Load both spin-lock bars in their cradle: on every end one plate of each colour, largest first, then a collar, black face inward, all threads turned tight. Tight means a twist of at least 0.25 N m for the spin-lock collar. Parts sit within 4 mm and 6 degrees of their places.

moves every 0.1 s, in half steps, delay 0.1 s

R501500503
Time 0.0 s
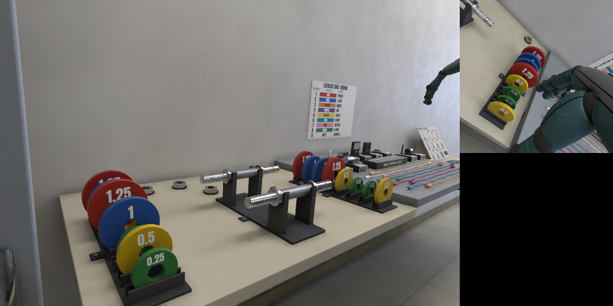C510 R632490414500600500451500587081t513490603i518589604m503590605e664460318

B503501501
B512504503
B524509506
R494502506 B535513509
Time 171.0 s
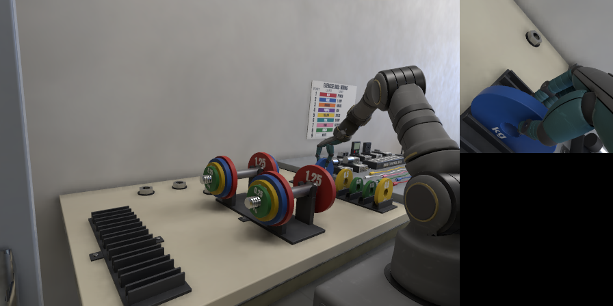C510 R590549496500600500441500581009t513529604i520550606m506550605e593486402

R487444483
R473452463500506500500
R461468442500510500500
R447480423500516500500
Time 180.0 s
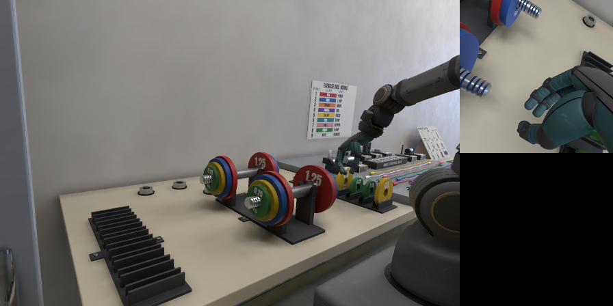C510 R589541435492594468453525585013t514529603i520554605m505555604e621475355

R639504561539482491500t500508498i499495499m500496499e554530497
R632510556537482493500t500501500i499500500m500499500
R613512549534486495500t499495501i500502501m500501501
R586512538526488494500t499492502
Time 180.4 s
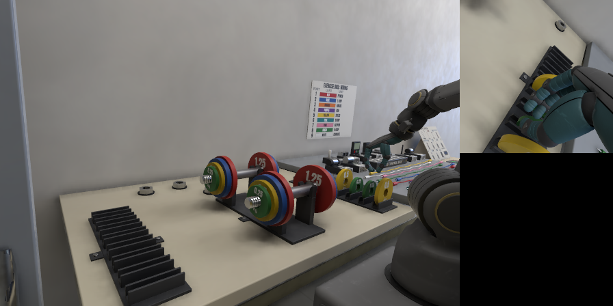C510 R614542446498599490444507583010t513531603i519552604m505553604e631480354

R550508524516494495500
hold
R504502505503500500500
hold
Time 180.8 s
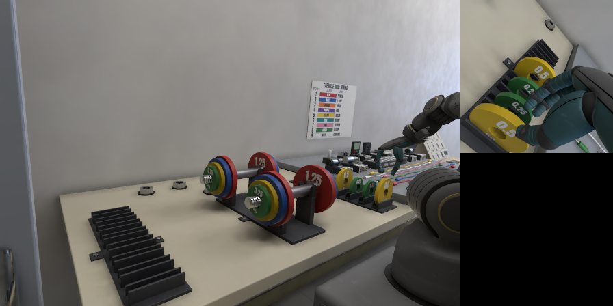C510 R623543450500600500441500581019t512524604i520555605m505556606e637484354

R499500502
R499502502
R499518502
R499538502
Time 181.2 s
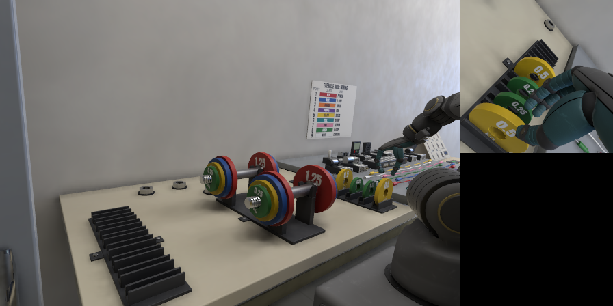C510 R623543450500600500441500581019t512524604i520555605m505556606e637485354

R499552502
R499552502
R499536502
hold
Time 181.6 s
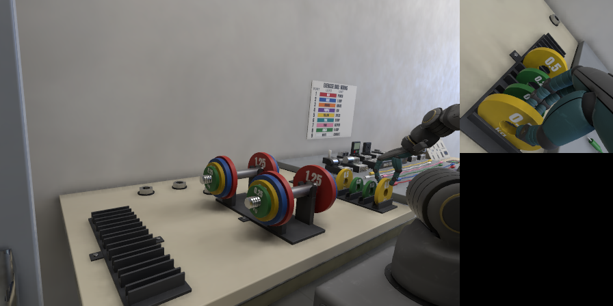C510 R623552451500600500441500581019t512524604i520555605m505556606e639486355

hold
Rt500503500i500497500m500496500
Rt500506500i500495500m500494500
Ri500495500
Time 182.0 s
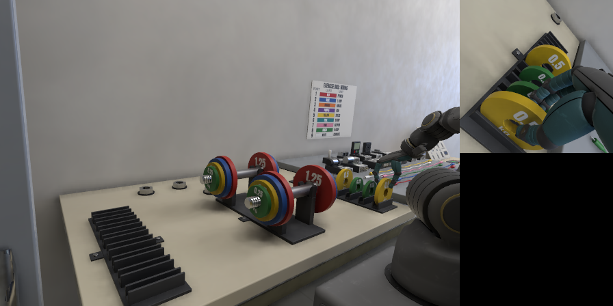C510 R623553451500600500441500581015t512526605i520553606m505553606e640486356

Rt500505500i500494500m500494500
Rt500505500i500494500m500494499
Rt501503499i500498499m500497499
Rt502512496i499495498m500495497
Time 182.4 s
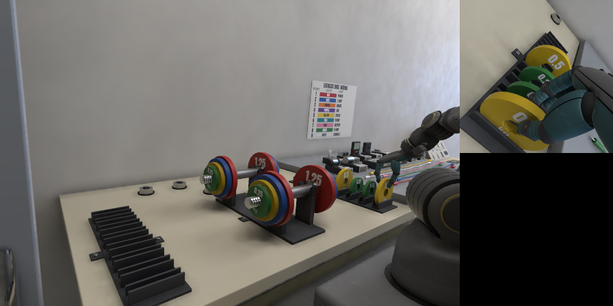C510 R623553451500600500441500581008t512528605i520549606m506549606e640486356

Rt503520491i498492496m499492495
Rt502522491i498490496m499490495
Rt502521491i498489496m499489495
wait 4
R497498500
hold
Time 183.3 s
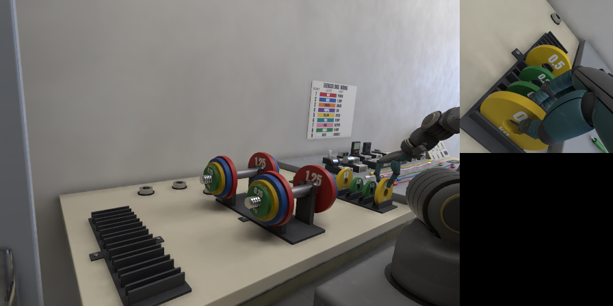C510 R623553451500600500441500581006t513530604i520549605m506549606e640486356

hold
hold
hold
Re486486505
R499498502e477478508
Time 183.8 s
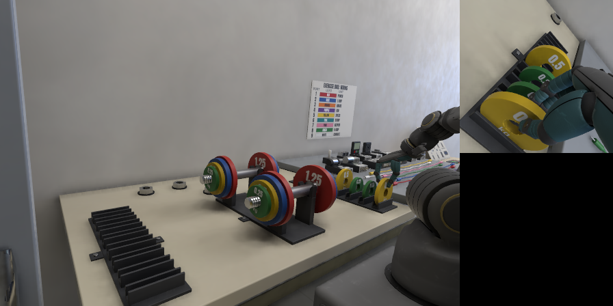C510 R623553451500600500441500581006t513530604i520549605m506549606e639486356

R499482502e472476505
R497458500
R480442493500508500500
R457438481500520500500
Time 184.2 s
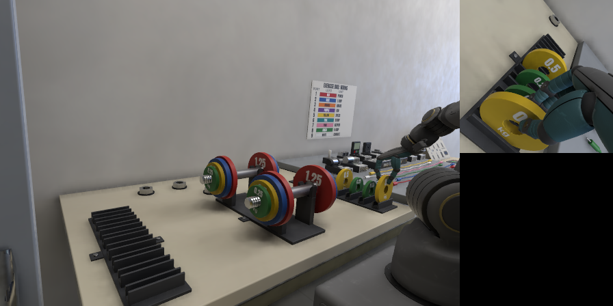C510 R623549451500600500441500581006t513530604i520549605m506549606e636483356

R424452465500536500500
R397468451500550500500
R395484451498558499500
R410492460498562499500
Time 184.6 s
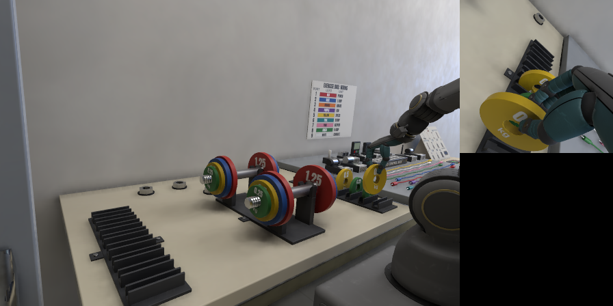C510 R609541444500600500462500593006t513530604i520549605m506549606e622476347

R431496472500564500500
R441498479499566502500
R446498483499568502500
R446498486499570502500
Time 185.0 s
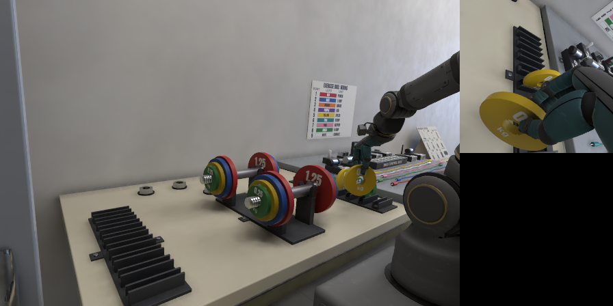C510 R596541438500600500502500600006t513530604i520549605m506549606e606474337

R446498486500570500500
R446498486500570500500e455496512
R446500486502570501500
R446498486502570501500
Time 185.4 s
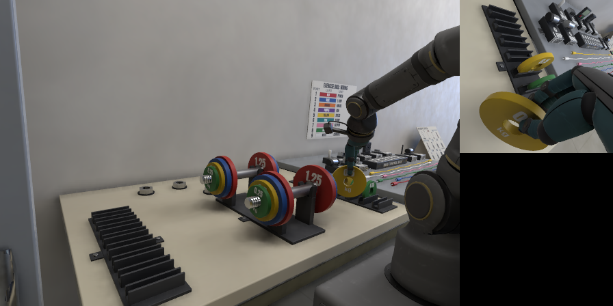C510 R585542435500600499549501587006t513530604i520549605m506549606e593473338

R449498485500568500500
R452498488500562500500
R467498491500544500500
R484498495500524500500
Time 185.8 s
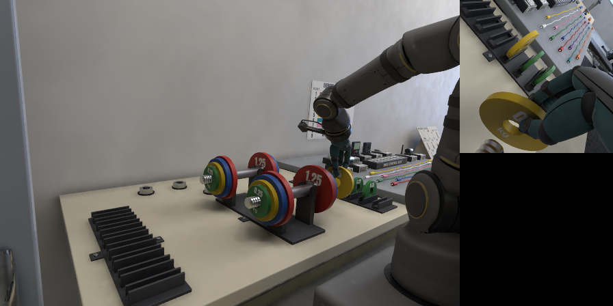C510 R577542432500600500578500562006t513530604i520549605m506549606e590471346

hold
hold
hold
hold
hold
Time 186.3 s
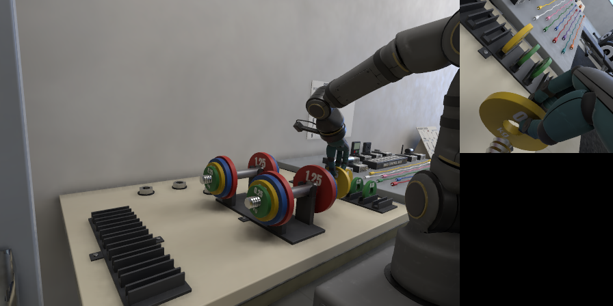C510 R576542432500600500581500559006t513530604i520549605m506549606e590471348

R500498503
hold
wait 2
R493498493502502497500
R485498487504504495500
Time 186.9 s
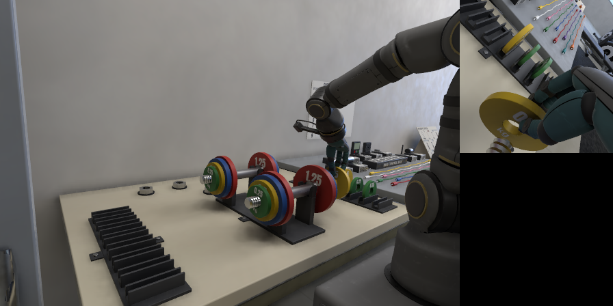C510 R576542432500600500581500559006t513530604i520549605m506549606e590471348

R480498483
R482498487
R485498489
R485498489
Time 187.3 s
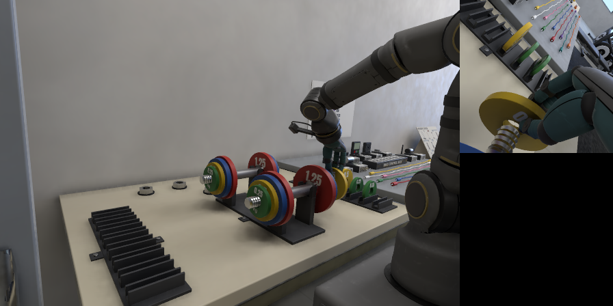C510 R573542429502600501582497558006t513530604i520549605m506549606e590471347

R479498488
R476498485
R484496488
R492496494
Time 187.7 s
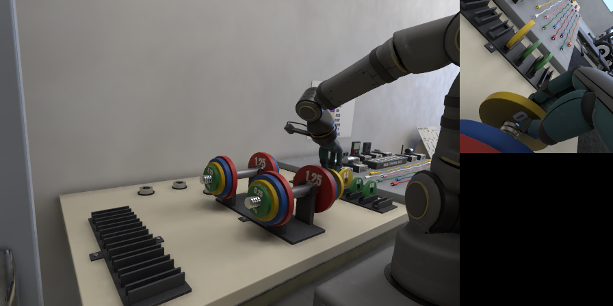C510 R569542427502600501582497558006t513530604i520549605m506549606e590471347

hold
hold
hold
R500500503t501511496i499494498m499494497
Rt500499500i500499500m500499500
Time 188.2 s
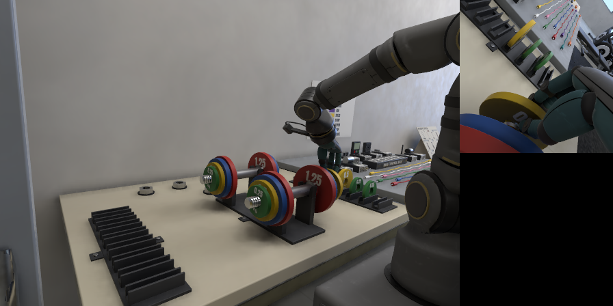C510 R569542426502600501582497558006t513530604i520549606m506549606e590471347

Ri500501500m500501500
Rt500499500i500502500m500502500
Rt500499500i500503500m500503500
Rt500498500i500503500m500503500
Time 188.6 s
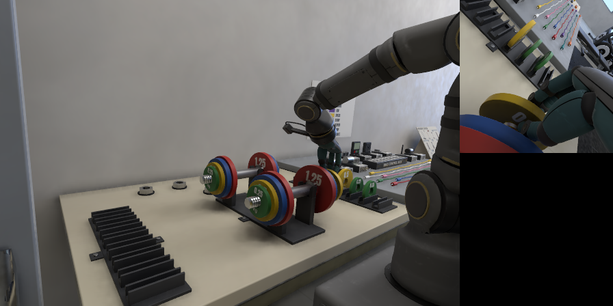C510 R569542426502600501582497558011t512528604i520551606m506551606e590471347

Rt500496500i500504500m500504500
Rt500497500
hold
hold
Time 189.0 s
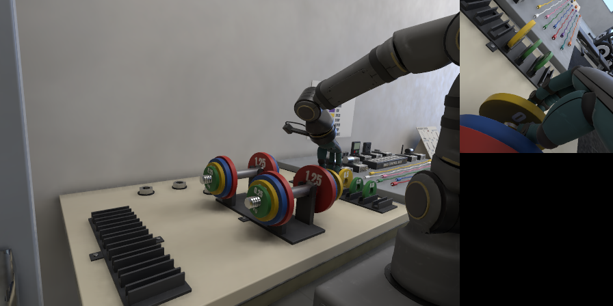C510 R569542426502600501582497558018t512524604i520555606m506555606e590471347

R502486501i500499500m500499500
R502462501i500499500m500499499
R505450504496488505500t500498500i500501500m500501499
R512458511491468513500
R520476517486448519500t500497500i500504500m500504500
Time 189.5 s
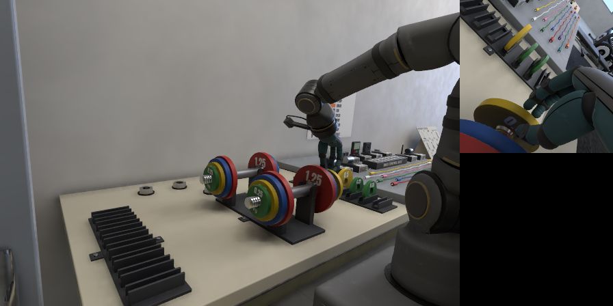C510 R569536427501600500579499561018t512524604i520555606m506555605e591472343

R526492522482434524500
R525502520481428526500t501496500i500504500m500504500
R522508521480426528500
R517516517480426528500
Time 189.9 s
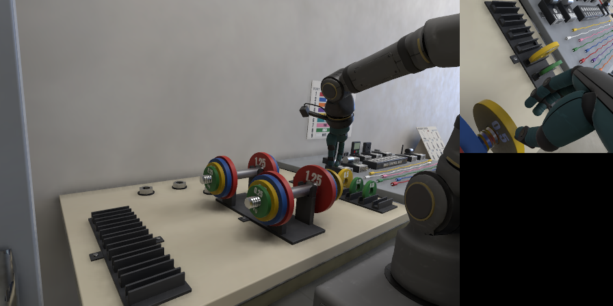C510 R573535429488598486548518586026t512520605i520559606m506559605e596472340

R512522514480428528500t500499500
R506528512481428526500t500499500i500501500
R503534507481426526500
R496536505481428526500m500501500
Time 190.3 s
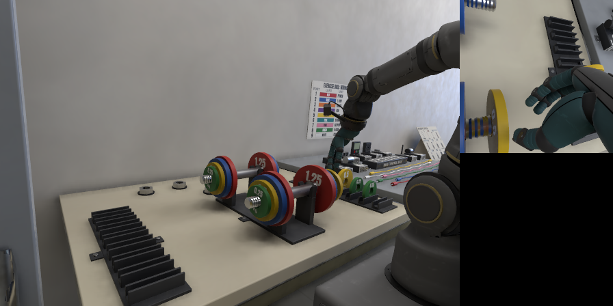C510 R575538431482593469507532594028t513519604i520560606m506560605e600471345

R494536501482434524500
R490534497486450519500
R484534491
R479528485498490503500
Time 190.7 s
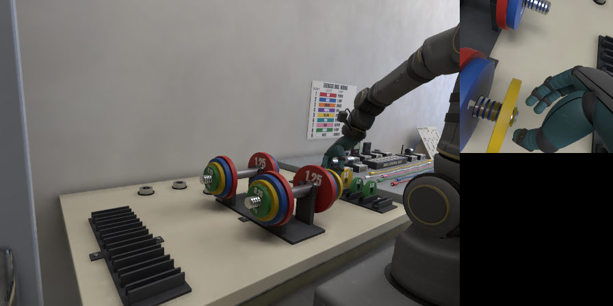C510 R574544430485587452464540584030t513518604i520560606m506561605e599470357

R472516480
R469506478
R468500477
R474500481
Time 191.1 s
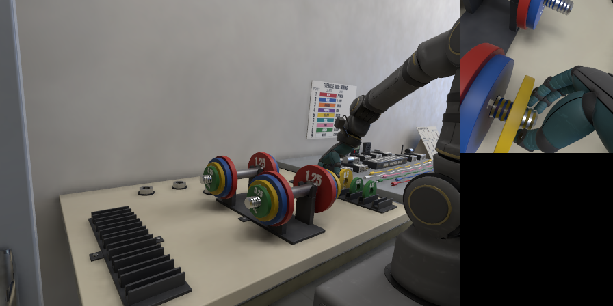C510 R569548427486586451460541582030t512518604i520560606m506561605e599470357

R484500488i500500499
hold
Rt501499500
hold
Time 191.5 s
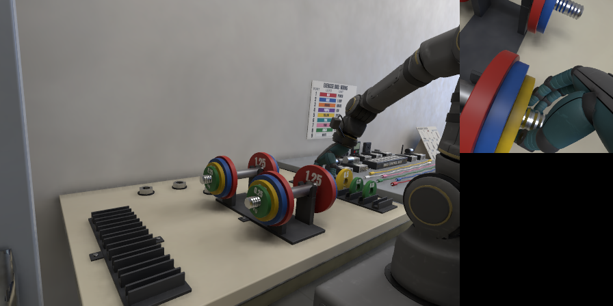C510 R566548425486586451460541582030t512518604i520561605m506561605e600470355

Rm499499500
R505488506t502499500
R518468516
R538458540506498499500t501503500i500497500
R557462571516492499500t500508499i500498500m500496499
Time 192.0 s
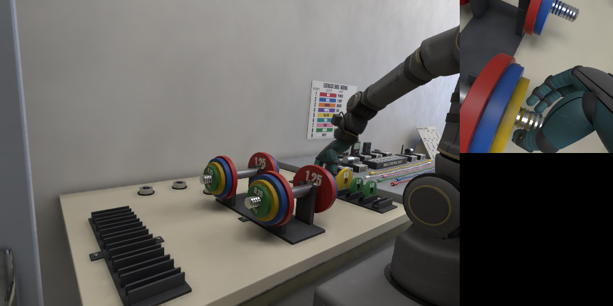C510 R569544427486586451460540583030t513518604i520560605m505561605e600470356

R570476598527486497500t500509499i499498500m500496499
R579490616534484495500t500509498i499497500m500495499
R581496623537482493500t500500501i500497501m500497501
R584498627540482492500t500503500i500498500m500498500
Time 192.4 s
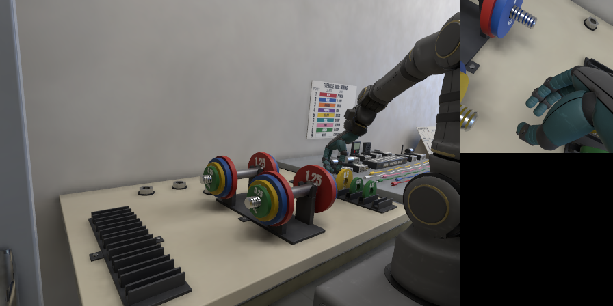C510 R581541444491593464454528584018t513527603i519557605m505557604e598470363

R582502626540482492500t499496501i501500500m501500500
R581508623542482493500i500499500
R574512610536484494500
R562512592531488495500
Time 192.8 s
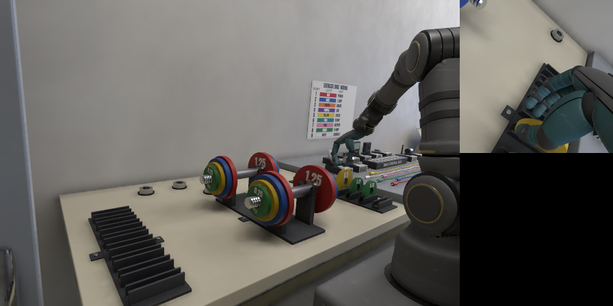C510 R597542469498599490444508582020t512524604i520556605m506556605e595474381

R542510562522492496500
R521506532m500500501
hold
R500500503
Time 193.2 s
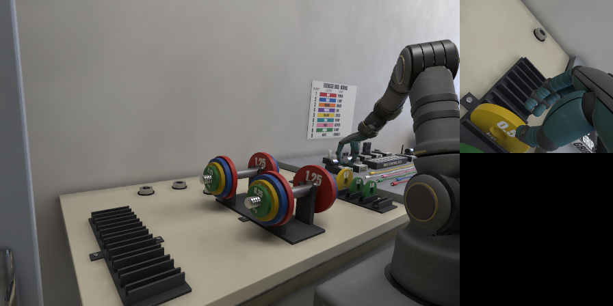C510 R603543478500600499441501581020t512523604i520555605m506556605e596476387

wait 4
R497500500
hold
hold
R500498500
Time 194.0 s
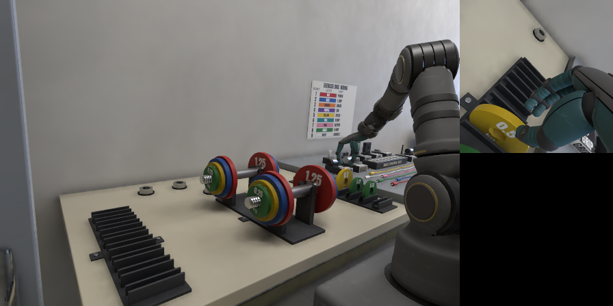C510 R603543478500600500441500581020t512523604i520555605m506556606e596476387

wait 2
R500520500
R500540500
R502554501
R499552502
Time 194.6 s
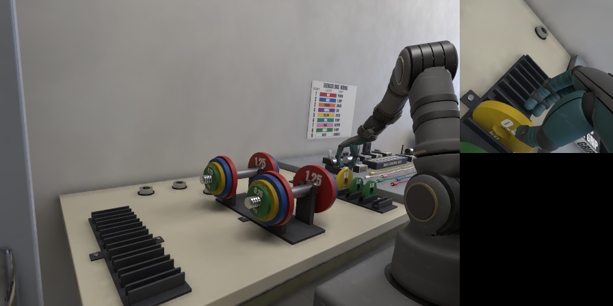C510 R603549478500600499441501581020t512523604i520555605m506556606e596477389

R499534502
hold
hold
Rt500502500i500497500m500496500
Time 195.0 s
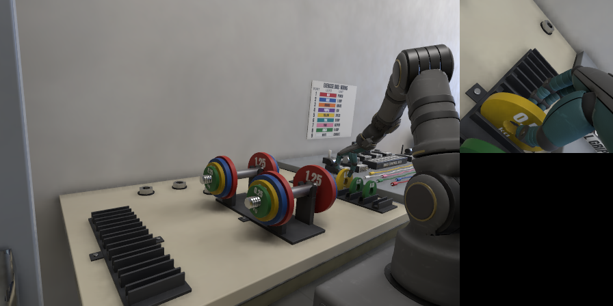C510 R603553478500600499441500581020t512523604i520555605m506556606e596477390

Rt500504500i500495500m500494500
hold
Rt500504501i500495500m500494500
Rt500503501i500495500m500494500
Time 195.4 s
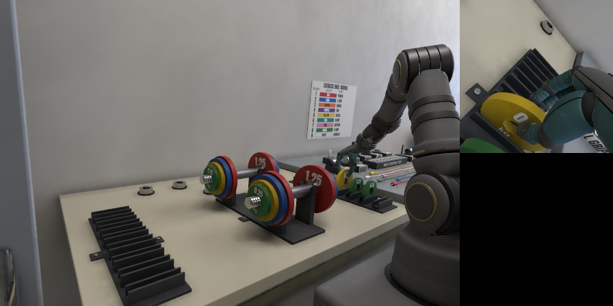C510 R603553478500600500441500581011t513527604i520551605m506550606e596477390

Rt500504500i500495500m500494499
Rt500500499m499499499
Rt501510497i499497499m499496498
Rt502519493i499494497m499492496
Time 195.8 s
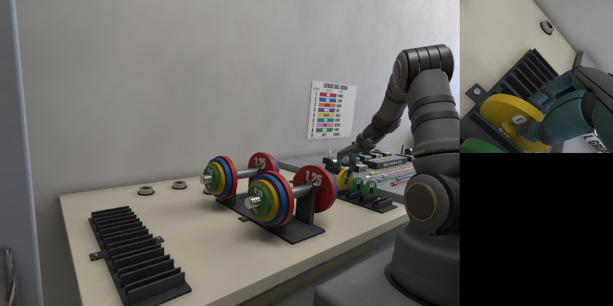C510 R603553478500600500441500581009t512526605i520548606m506548606e596477390

Rt503525490i498491495m499489494
Rt503523491i498490495
R500500500
hold
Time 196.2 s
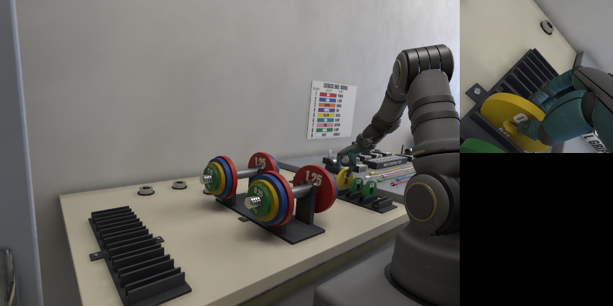C510 R603553478500600500441500581006t513529604i519548605m505548605e596477390

Rm499489495
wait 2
R500476500
R496454499500502500500
R475440490502512501500
R447444474500526500500
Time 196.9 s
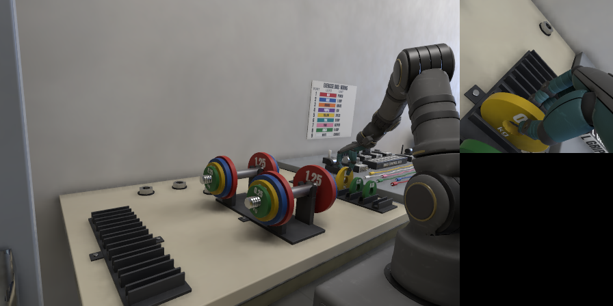C510 R603550478500600500441500581006t512529604i519548605m504548606e596477389

R413458460500542500500
R394470453498554499500t502521491
R395482461500560500500
R408488478500562500500
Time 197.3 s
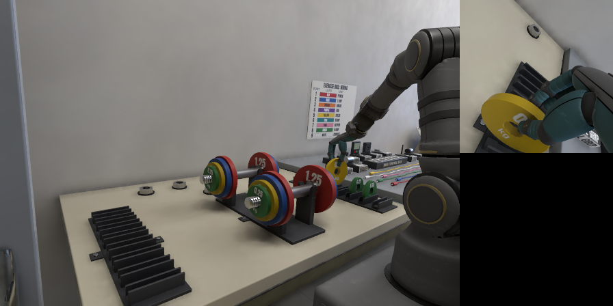C510 R590543472500600499461501592006t513529604i519548605m504547606e594472375

R420492494502564501500
R426496503502568501500
R427496509503570500500
R430498511501572498500
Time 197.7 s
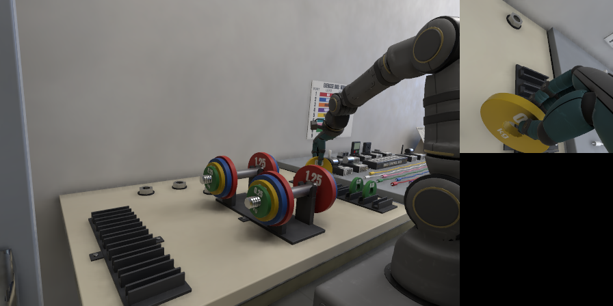C510 R574542469500600499499501600006t512529604i519548605m504548606e592471370

R429496513503572500500
R430498511502572501500
R429498510502572501500
R430500511500570500500
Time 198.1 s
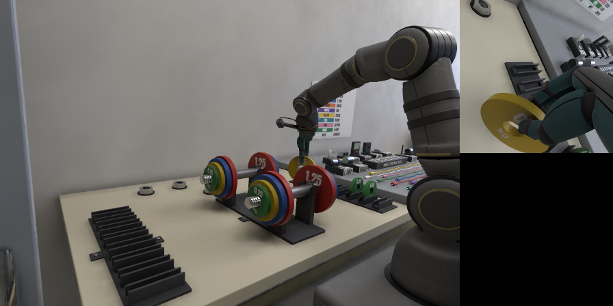C510 R559542471500600500548500588006t512529604i519548605m504548606e579475379

R433498511500566500500
R443498508500558500500t501521491i498489496
R462498505500538500500
hold
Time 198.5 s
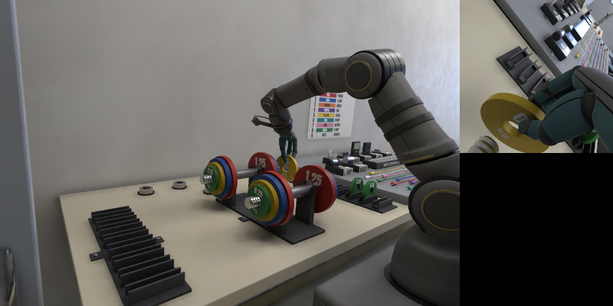C510 R549542472500600500576500565006t512529604i519548605m504548606e568482386

hold
hold
hold
hold
R503496500
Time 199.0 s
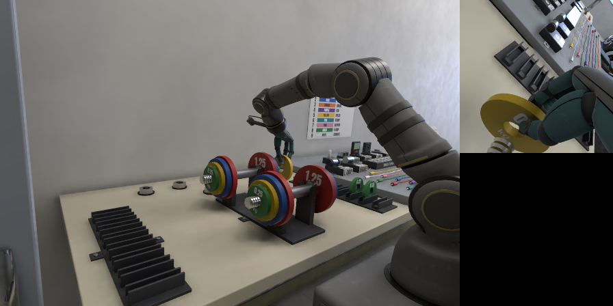C510 R546542473500600500581500559006t512529604i519548605m504548606e566484388

hold
R503496500
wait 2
R494496495502498497500
R484496491504496495500
R479496488502496497500
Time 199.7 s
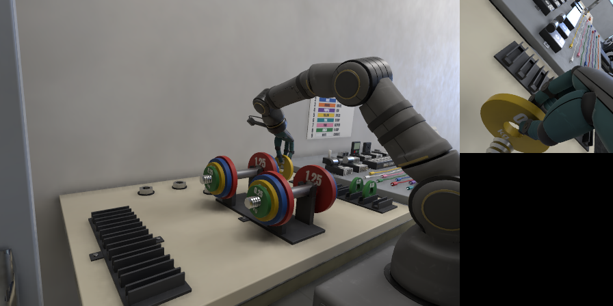C510 R546542472501600501580499560006t512529604i519548605m504548606e565484387

R482496487
R485496489
R485496489t500521492m500488494
R481498486
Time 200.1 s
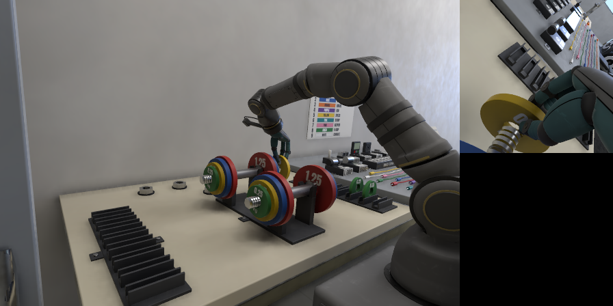C510 R543542470502600501579498561006t512529604i519548605m504548606e565484386

R480498483
R485496487
hold
hold
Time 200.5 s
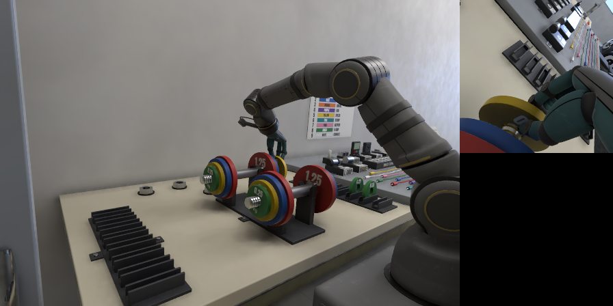C510 R540542468502600501579498561006t510529605i519547605m505548606e564484385

hold
R502500501t502516494i499493497m500491495
Rt501506498i500498499m500497498
Rt500499500i500501500m500501500
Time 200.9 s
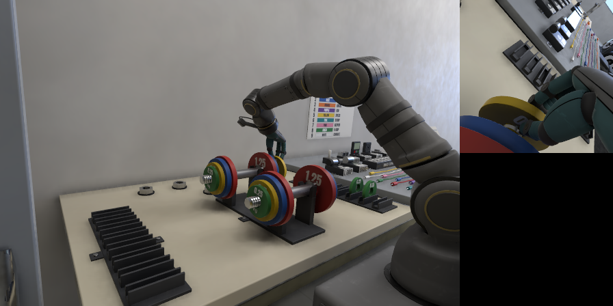C510 R539542468502600501579498561006t510529605i519547605m506548606e564484385

Rt500499500i500501500
Rt500498500i500502500m499502500
Rt500498500i500503500m500502500
Rt500496500i500505500m500506500
Rt501497499m500505499
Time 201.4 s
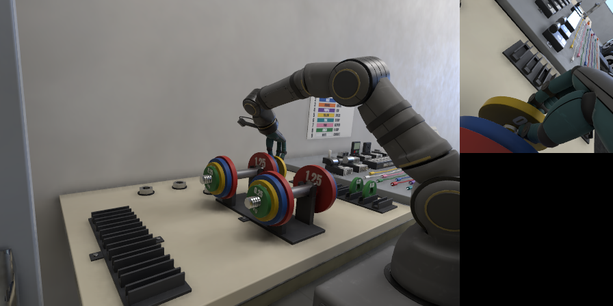C510 R539542468502600501579498561012t510525605i519550605m505551606e564484385

Rt502499499i501503500m500503499
Rt502501500
R500494500
R502470501
